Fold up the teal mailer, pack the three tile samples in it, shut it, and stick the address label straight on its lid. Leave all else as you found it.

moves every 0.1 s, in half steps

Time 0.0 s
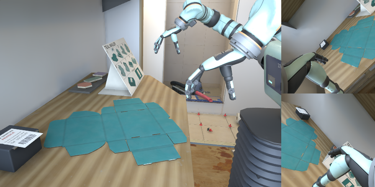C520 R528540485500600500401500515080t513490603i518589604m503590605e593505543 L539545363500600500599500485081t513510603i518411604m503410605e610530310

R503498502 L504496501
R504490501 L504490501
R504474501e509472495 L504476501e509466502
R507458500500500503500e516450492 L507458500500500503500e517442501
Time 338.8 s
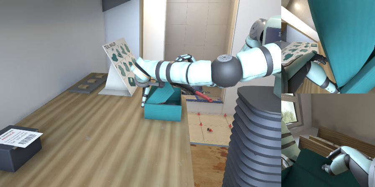C520 R537551469407512466486401503000t514533604i519545605m502540605e627587539 L502589462491599510487509401081t512509604i518413605m503412605e560539394

R510516497508500539500
R504514498506498538500 Lt501500500
R503512500506498538500t500526487m499492495
R504514498506500535500
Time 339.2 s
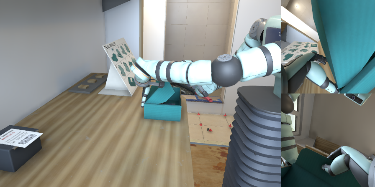C520 R539555468407488465514401498000t514533603i517545604m506541605e621584542 L502589462491599510487509401081t512509604i518413605m503412605e560539394

R502514497503500522500
R501514498501500506500
R503518500499500494500 Lt502500500
R504524498499500489500
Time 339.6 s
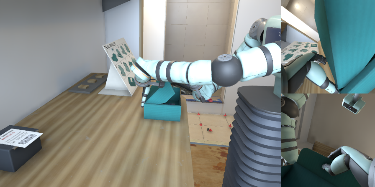C520 R541559468409479465524403496000t514535603i517546605m507543605e621584542 L502589462491599510487509401081t511509603i517413605m504412605e560539394

R498528499498500486500t500522488m497488493 Lt503500500
R494530501497502485500
R493528500497502485500t499520489i499481490m497485491 Lt504499500
R493522500498500486500 Li503499499
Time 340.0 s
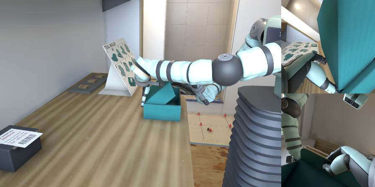C520 R542564468407487465515401498000t513535603i517545604m506545606e624586541 L502589462491599510487509401081t511509603i516414605m504412605e560538395

R492514501t501522489i499484492 Lt504499500
Rt503524488i499487494
R493502502500502497500 Lt504499500i503500500
Lt505497500i503502501
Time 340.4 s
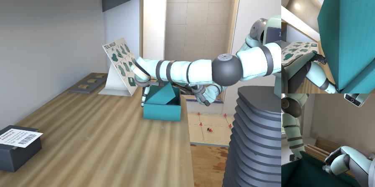C520 R542566468407490465512401498000t512533603i517542604m505545606e625586541 L502589462491599510487509401081t512507603i516415604m503412605e560538395

Lt505497500i503504501
R493502502 Lt505498501i503505502
Li503506502
Li503507502
Rt504525487m499483490 Li503508501
Li503508501
Lt505498500i503508502
Lt505499500i503508502
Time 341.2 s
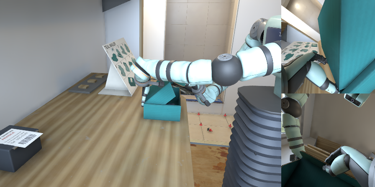C520 R542566467407490465512401498000t511533603i516542604m505545606e625586541 L502589462491599510488509401077t513506604i517420606m504412605e560538395

Lt504499500i502509502
Li502507501
hold
L504502498499502502500
Li503504501
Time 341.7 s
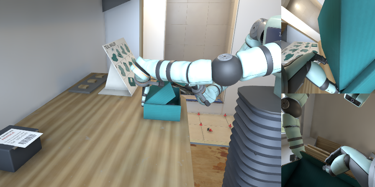C520 R542566467407490465512401498000t511533603i516542604m504545606e625586541 L502589462491599511487509401075t514505604i517422607m503412605e560538395

hold
hold
Rt506525487i500488494m500482489 Li503504501
Li503504500
Li503504500
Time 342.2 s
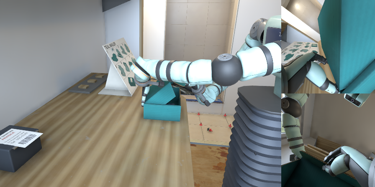C520 R542566468407489465512401498000t512533603i520542604m504545606e625586541 L502589463491599510487509401076t514505604i518421607m504412605e560538395

Ri497491495 Li503503500
hold
Lt503500500
hold
Li502503501
Li502504501
hold
Li502505501
Lt502500499
hold
Rt506525487m501481488
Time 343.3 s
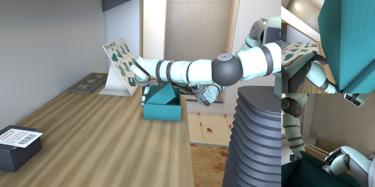C520 R542566467407490465512401498000t512533603i518543603m504546606e625586541 L502589463491599511487509401075t513504603i517422607m503412605e560538395

Lt505500500
Lt503500500i503503500
hold
Rt507525487m501482489 Lt503501500i503504501
Li503503501
Ri498490496m501480488
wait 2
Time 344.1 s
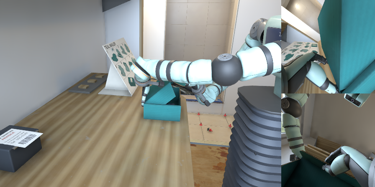C520 R542566467407490465512401498000t513533603i516543604m504546606e625586541 L502589463491599510487509401075t514504603i517421607m503412605e560538395

hold
Li503503500
hold
Li503503501
Li503502501
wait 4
Ri501489495m501479487 Li503502500
hold
hold
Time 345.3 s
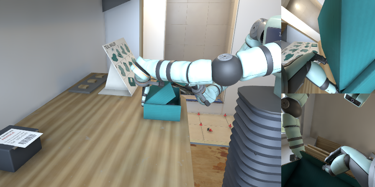C520 R542566467407490465512401498000t513533603i518543604m504546606e625586541 L502589463491599510487509401075t514504603i517421606m503412605e560538395

Ri498491496
hold
hold
Rt506524488i500490495
Li503502501
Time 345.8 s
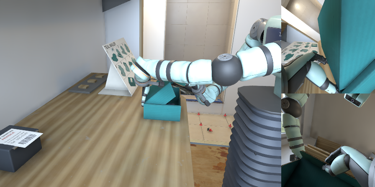C520 R542566467407490465512401498000t512533603i517543604m504546606e625586541 L502589462490599510487509401075t514504603i517421606m503412605e560538395

Li503503501
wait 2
Ri498491496m501479486
hold
Li503503500
Li503502500
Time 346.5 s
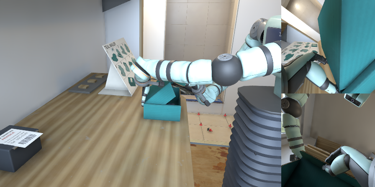C520 R542566467407490465512401498000t512533603i516543604m504546606e625586541 L502589462491599510487509401075t514504603i517421606m504412605e560538395

R493506502498500493500t504513495i500495498m500488494
R493512500498498486500t501500500i501500500m500499500
R493522500497500478500t501499500i500501500m501500500
R494528501494500472500t501499500i500501500m502500500 Li502503501
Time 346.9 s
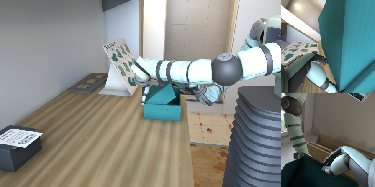C520 R542569467407498464502400500007t512530604i517547605m504554608e627587541 L502589463490599510487509401075t514505603i517422606m504412605e560538395

R496530499494500468500t501499499i500501499m501497498
R494530498495502464500t501499499i500500499m500494497
R492526497493500460500t501493500i500506499m500497496
R488520499495500458500t502489500i500512500m499497496
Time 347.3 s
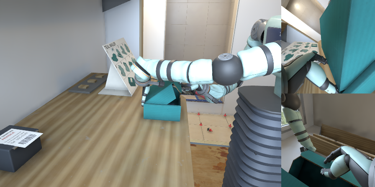C520 R543574467409520464477403504025t511522604i517552604m505568607e634589539 L502589463490599510487509401075t513505603i516422607m503412605e560538395

R488514499496500466500t502490500i501512501m499493496 Li504502500
Rt501495500i501507501m498492496
R497500500t500500501i501501500m498494498
R500498500500500497500t500502500 Li502504501
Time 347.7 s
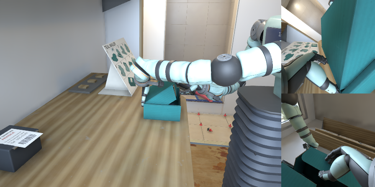C520 R542576467411529463467406505031t513516605i518561605m504559602e637591537 L502589463491599510487509401075t515505603i518422606m503412605e560538395

hold
Rm499499501
Rm499500502 Li502503501
Li502502500
